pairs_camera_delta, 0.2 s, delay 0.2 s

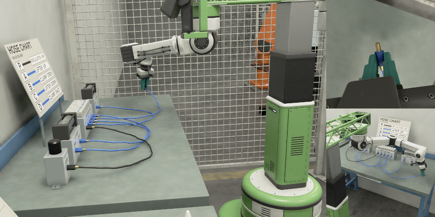R -117 -132 2066, -10 87 48, 84 -19 51, 14. Base. Camera 503, -4 -96 -27

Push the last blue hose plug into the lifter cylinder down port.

position x=-49 y=+7 z=-63 rotation rx=-1.2 ry=-16.9 rz=-4.5 grip=-13 | base forward=+0 left=+0 turn_left=+0.0
